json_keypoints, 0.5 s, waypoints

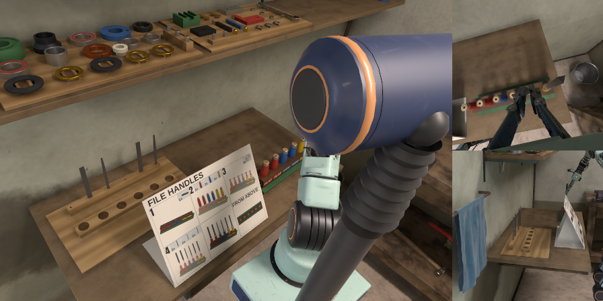R 447 -515 220, 43 5 -90, 12 -99 0, 12. Base. Camera -155 450 942, 57 -50 -65, -59 -80 9
{"arm": {"points": [394.7, -521.1, 327.8, 444.6, -499.0, 219.7, 448.5, -530.3, 219.7]}, "base": [0.0, 0.0, 0.000]}

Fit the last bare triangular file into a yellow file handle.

{"arm": {"points": [395.8, -520.4, 306.8, 446.4, -504.0, 198.8, 448.9, -523.9, 198.8]}, "base": [0.1, 0.2, 0.000]}
